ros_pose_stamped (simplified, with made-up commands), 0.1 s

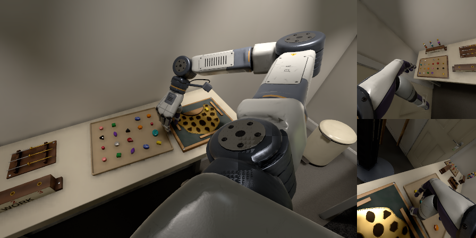R 344 -441 64, 0 0 -100, 9 100 0, 18, tips 15 24 124, 16 69 126, 7 43 74, -10 41 66, -22 39 59. L 568 262 378, 0 0 -100, -100 0 0, 96, tips 15 12 123, 21 -106 124, 4 -106 125, -13 -107 122, -28 -104 102. Head -59 46. Camera 91 -69 566, 36 -60 -72, -86 -51 0
right_pose: {position: {x: 0.3441, y: -0.4414, z: 0.0639}, orientation: {x: 0.045, y: 0.999, z: -0.001, w: 0.001}}
right_gripper: {position: 0.0178}
right_thumb: {thumb_x: 0.0151, thumb_y: 0.0236, thumb_z: 0.1240}
right_index: {index_x: 0.0155, index_y: 0.0694, index_z: 0.1256}
right_middle: {middle_x: 0.0066, middle_y: 0.0433, middle_z: 0.0740}
right_ring: {ring_x: -0.0102, ring_y: 0.0405, ring_z: 0.0656}
right_little: {little_x: -0.0217, little_y: 0.0391, little_z: 0.0592}
left_pose: {position: {x: 0.5681, y: 0.2616, z: 0.3782}, orientation: {x: 0.707, y: -0.707, z: 0.000, w: 0.000}}
left_gripper: {position: 0.0960}
left_thumb: {thumb_x: 0.0151, thumb_y: 0.0120, thumb_z: 0.1231}
left_index: {index_x: 0.0211, index_y: -0.1057, index_z: 0.1242}
left_middle: {middle_x: 0.0040, middle_y: -0.1062, middle_z: 0.1253}
left_ring: {ring_x: -0.0125, ring_y: -0.1069, ring_z: 0.1215}
left_little: {little_x: -0.0281, little_y: -0.1044, little_z: 0.1022}
head: {pan: -1.030, tilt: 0.802}

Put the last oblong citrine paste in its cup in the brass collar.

right_pose: {position: {x: 0.3575, y: -0.4014, z: 0.0554}, orientation: {x: -0.026, y: 1.000, z: 0.001, w: -0.001}}
right_gripper: {position: 0.0173}
right_thumb: {thumb_x: 0.0153, thumb_y: 0.0236, thumb_z: 0.1241}
right_index: {index_x: 0.0152, index_y: 0.0702, index_z: 0.1256}
right_middle: {middle_x: 0.0066, middle_y: 0.0435, middle_z: 0.0737}
right_ring: {ring_x: -0.0103, ring_y: 0.0406, ring_z: 0.0651}
right_little: {little_x: -0.0212, little_y: 0.0391, little_z: 0.0589}
left_pose: {position: {x: 0.5683, y: 0.2613, z: 0.3779}, orientation: {x: 0.707, y: -0.707, z: 0.000, w: 0.000}}
head: {pan: -1.027, tilt: 0.802}
